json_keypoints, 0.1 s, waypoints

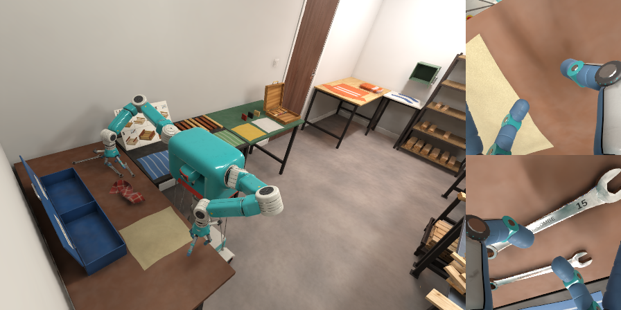R 303 -530 54, -1 0 -100, -96 -27 1, 26, tips 0 -20 111, 95 0 109, 0 20 111, -95 0 109. L 316 300 105, 0 0 -100, -27 96 0, 45, tips 0 29 123, 96 0 108, 0 -29 123, -96 0 108. Base. Camera 868 783 1116, -68 -47 -56, -65 75 15
{"right": {"points": [304.2, -529.9, 174.0, 324.7, -524.0, 53.7, 280.3, -536.5, 54.4], "thumb": [0.0, -19.8, 111.0], "index": [95.3, 0.0, 109.4], "middle": [0.0, 19.9, 111.0], "ring": [-95.3, 0.0, 109.4]}, "left": {"points": [315.8, 300.2, 225.5, 306.8, 331.7, 105.6, 324.4, 269.2, 105.4], "thumb": [0.0, 29.3, 123.3], "index": [96.2, 0.0, 108.5], "middle": [0.0, -29.1, 123.3], "ring": [-96.2, 0.0, 108.5]}, "base": [0.0, 0.0, 0.000]}

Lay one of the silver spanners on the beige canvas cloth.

{"right": {"points": [305.4, -530.7, 142.3, 326.1, -525.0, 21.9, 281.1, -537.2, 22.6], "index": [97.1, 0.0, 108.3], "middle": [0.0, 20.3, 111.1], "ring": [-97.2, 0.0, 108.3]}, "left": {"points": [316.2, 300.5, 224.6, 307.1, 332.1, 104.7, 324.8, 269.4, 104.6], "index": [96.8, 0.0, 108.4], "middle": [0.0, -29.4, 123.3], "ring": [-96.8, 0.0, 108.4]}, "base": [-0.8, 0.0, 0.000]}
